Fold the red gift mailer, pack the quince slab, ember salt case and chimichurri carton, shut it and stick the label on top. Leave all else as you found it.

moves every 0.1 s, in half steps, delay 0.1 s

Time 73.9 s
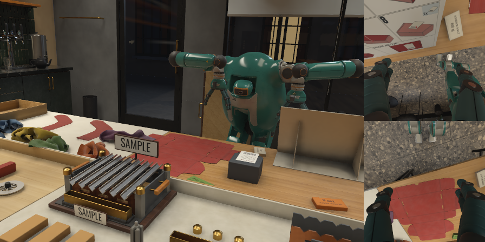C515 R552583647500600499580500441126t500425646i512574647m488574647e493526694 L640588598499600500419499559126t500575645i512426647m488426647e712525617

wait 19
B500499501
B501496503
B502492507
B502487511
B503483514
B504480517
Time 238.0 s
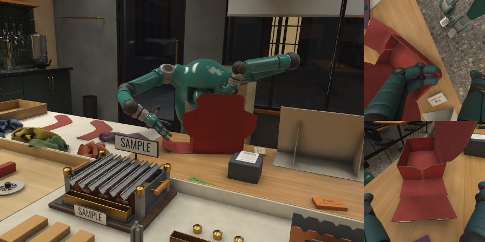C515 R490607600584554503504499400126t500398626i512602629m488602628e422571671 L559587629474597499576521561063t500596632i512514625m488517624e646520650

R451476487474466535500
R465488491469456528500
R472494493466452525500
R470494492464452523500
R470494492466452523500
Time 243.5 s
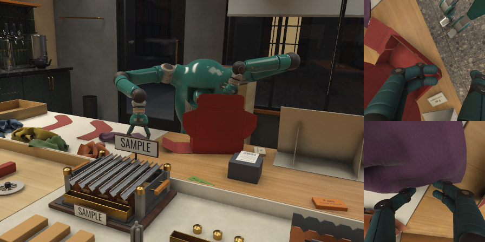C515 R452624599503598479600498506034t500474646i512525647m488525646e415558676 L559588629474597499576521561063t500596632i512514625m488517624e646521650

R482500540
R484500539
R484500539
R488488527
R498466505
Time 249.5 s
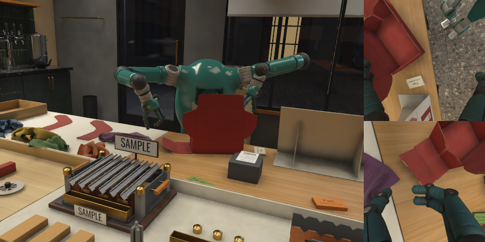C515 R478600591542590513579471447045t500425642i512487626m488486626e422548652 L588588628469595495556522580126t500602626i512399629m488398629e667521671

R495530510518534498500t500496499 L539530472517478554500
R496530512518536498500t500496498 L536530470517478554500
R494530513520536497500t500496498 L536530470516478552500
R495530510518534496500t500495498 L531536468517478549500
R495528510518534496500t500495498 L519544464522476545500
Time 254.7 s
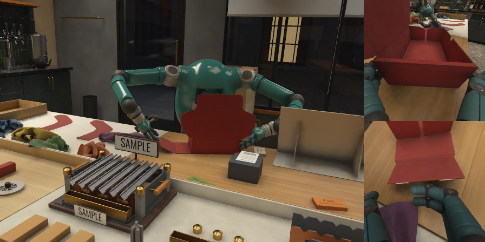C515 R476626599558581509506507400065t500404632i512486624m488486625e416554661 L575621606406534492491500600126t500590636i512411636m488413637e668580671

R523524500
R547510502
R559500505
R559496505498498501500m500501501
R548476504491488499500
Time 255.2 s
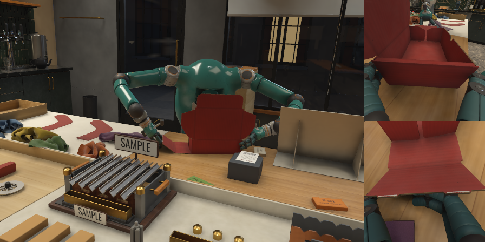C515 R485630600558581510507507400065t500404632i512486624m488485624e418558658 L575621606406534492491500600126t500590636i512411636m488413637e668580671

R536454506484478497500
R527450505477472495500 Lt500493504i500507504m500507504
R522458503477470495500i500500501e501482497
R513476502486480496500
R506492500i500501501
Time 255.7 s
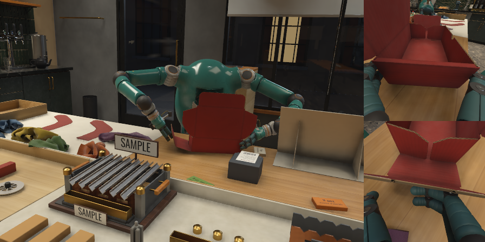C515 R493619601558581509528490404065t500404632i512485624m488486625e418555657 L575620606406534492491500600126t500591635i512412637m488413638e668580671

Ri500501501
hold
R503496501498498501500i500502501 Lt500490506i500508505m500507504
R515484505487484498500 Lt500482509i500515507m500514506
R527472510474470499500i500502500 Lt500478510i500518508m500517507
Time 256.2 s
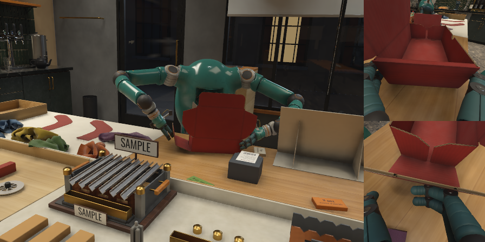C515 R494618601558581509531488406065t500404632i512486625m488486625e419554657 L575621606406534492491500600126t500591635i512412637m488414638e668580671

R534470507470462498500 Lt500478510i500518508
R535474503470460500500i500500499 Lt500478510
R537478502471460502500i500499500
R535480503473462501500i500498500 Lm500517507
R521486499481476500500i500498501
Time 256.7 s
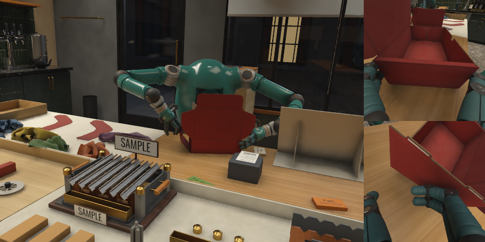C515 R503611602556582506561464429065t500404632i512486624m488486625e420554655 L575621606406534492492500600126t500589636i512413638m488414639e668580671

Ri500499502
hold
Ri500502503
R504502501500498500500i500504502
R522498501491484503500i500505501
R539492501479468507500i500506500
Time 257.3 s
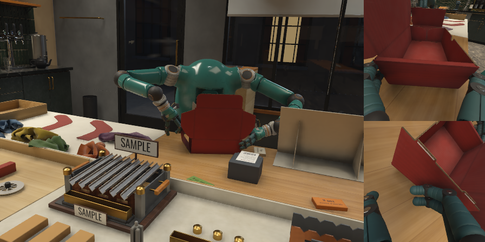C515 R505610602556583506566460436064t500404632i512485625m488486625e421554653 L575621606406534492491500600126t500589636i512413638m488414639e668580671

R549490500473462507500i500505499e525496470
R551490499473462507500i500503499
R549492500475460509500i500500499
R547496501477460512500i500496501
R547500501477462514500i500493500
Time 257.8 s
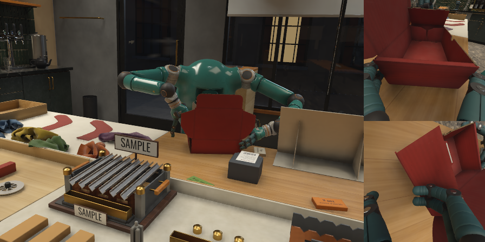C515 R517608602548587505584455471067t500404632i512489623m488486625e428554645 L575621606406534492491500600126t500589636i512413638m488414639e668580671

R547504501480462515500i500493500
R547516501485470524500i500494500
R547526501490482531500i500500501
R541532503495492529500i500505502m500503503
R533536503498498524500i500508502m500505505
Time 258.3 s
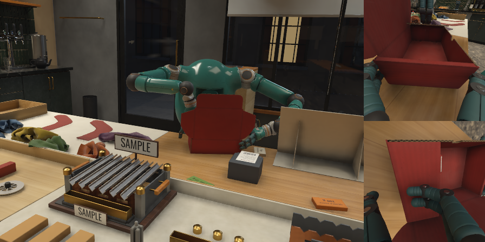C515 R529610602529596502596471505061t500404632i512479621m488484622e444554634 L575621606406534492491500600126t500589636i512413638m488414639e668580671

R518538502499502522500i500508503m500506507e549500476
R503538501499502522500i500508503m500507507
R490536501498502524500i500503502m500506506
R482534498497500527500i500499501m500503504
R482528491487502524500t500501501i500497500m500498500
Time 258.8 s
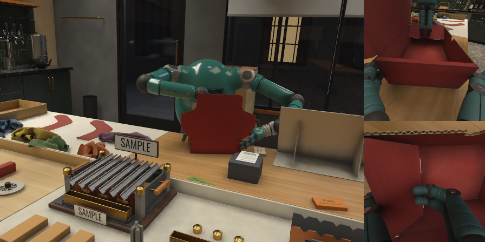C515 R532620603507600500600493505069t500404632i512489625m488490628e457555627 L575621606406534492491500600126t500589636i512413638m488414639e669580671

R489522487478504521500i500497499m500493494
R492518484471504521500t500503502m500489489
R491518480471502521500t500504504i500497499m500492491
R490516478471502519500t500506505i500496499m500499498
R490514478471504519500t500508506i500496499m500503503
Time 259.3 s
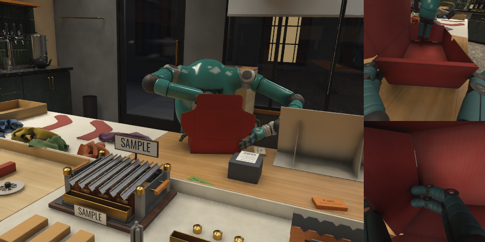C515 R528624599485597480599516502063t500404632i512486624m488482621e464554625 L575621606406534492491500600126t500589636i512413638m488414639e668580671

R492514477471506519500
R491516475471508519500
R490516476471510519500t500497497i500502500m500502501 Lt500480509i500518508m500519508
R488514479472510518500t500497496i500504501m500501501
R485514480472512518500t500497497i500505503e539508497
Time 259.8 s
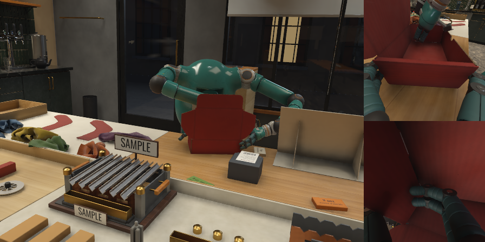C515 R525625593465583457594533488061t500406634i512484623m488485624e474555623 L575621606406534491490500600126t500589636i512413637m488414638e669580671

R481512483473514520500t500502501i500505504e542508498
R480510486474514522500t500507505i500503505e548504498
R480508490478516521500t500512509i500500504e546500499
R485508493485512512500e530500500
R490510497
